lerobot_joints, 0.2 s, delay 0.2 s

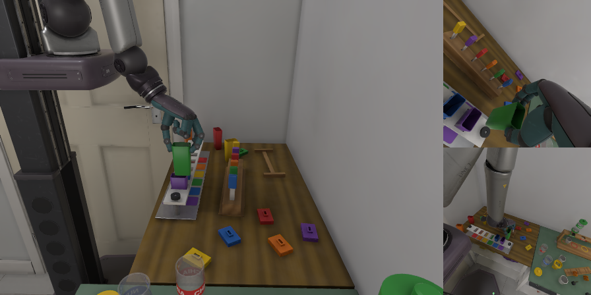R joints 50 46 12 135 -10 -38 -36, 367 -192 195, -1 -24 -97, 100 -5 1, 41, tips 15 19 124, 23 75 125, 6 75 125, -10 42 57, -22 41 52. Torso joints 946. Camera 438 -843 493, 4 91 -42, 100 -4 1
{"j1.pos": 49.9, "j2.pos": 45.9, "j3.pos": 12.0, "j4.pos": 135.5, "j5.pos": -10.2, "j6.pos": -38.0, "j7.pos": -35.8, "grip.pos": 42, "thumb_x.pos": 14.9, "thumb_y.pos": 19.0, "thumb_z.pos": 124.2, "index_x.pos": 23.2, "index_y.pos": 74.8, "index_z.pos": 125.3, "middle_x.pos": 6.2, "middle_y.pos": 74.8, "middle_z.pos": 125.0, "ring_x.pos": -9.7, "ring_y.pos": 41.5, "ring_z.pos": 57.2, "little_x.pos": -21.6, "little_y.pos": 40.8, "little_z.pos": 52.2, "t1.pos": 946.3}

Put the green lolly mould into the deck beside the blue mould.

{"j1.pos": 27.9, "j2.pos": 49.7, "j3.pos": 16.8, "j4.pos": 142.8, "j5.pos": 17.3, "j6.pos": -53.0, "j7.pos": -36.3, "grip.pos": 27, "thumb_x.pos": 15.4, "thumb_y.pos": 32.3, "thumb_z.pos": 122.0, "index_x.pos": 22.5, "index_y.pos": 67.9, "index_z.pos": 124.2, "middle_x.pos": 6.0, "middle_y.pos": 67.5, "middle_z.pos": 123.0, "ring_x.pos": -9.8, "ring_y.pos": 42.0, "ring_z.pos": 56.2, "little_x.pos": -21.2, "little_y.pos": 40.8, "little_z.pos": 52.3, "t1.pos": 946.5}
